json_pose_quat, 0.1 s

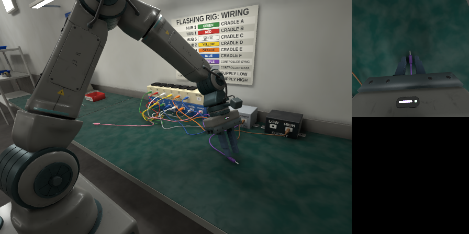R 488 -213 37, -14 -39 -91, -94 33 0, 23. Base. Camera 22 -413 382, 68 61 -40, 64 -77 -9
{"arm": {"position": [0.488, -0.213, 0.037], "rotation": [0.175, 0.564, -0.798, 0.123], "gripper": 0.023}, "base": [0.000, 0.000, 0.000]}

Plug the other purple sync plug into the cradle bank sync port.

{"arm": {"position": [0.489, -0.213, 0.036], "rotation": [0.173, 0.566, -0.797, 0.123]}, "base": [0.000, 0.000, -0.001]}
